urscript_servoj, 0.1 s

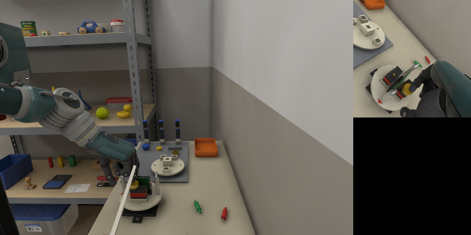R joints 46 93 -78 135 27 -49 74, 381 -307 95, 1 0 -100, 100 -9 1, 18, tips 15 24 125, 15 69 125, 7 44 74, -10 40 66, -21 39 59. Torso joints 813. Base. Camera 389 -793 397, 26 92 -30, 96 -29 -4
servoj([0.7945, 1.6284, -1.3630, 2.3553, 0.4777, -0.8480, 1.2990])
rq_move(208)
set_thumb([0.015, 0.024, 0.125])
set_index([0.015, 0.069, 0.125])
set_middle([0.007, 0.044, 0.074])
set_ring([-0.010, 0.040, 0.066])
set_little([-0.021, 0.039, 0.059])
set_torso([0.813])
set_base([0.000, 0.000, 0.0000])

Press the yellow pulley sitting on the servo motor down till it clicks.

servoj([0.7840, 1.6168, -1.3735, 2.3432, 0.4520, -0.8411, 1.3143])
set_thumb([0.015, 0.025, 0.125])
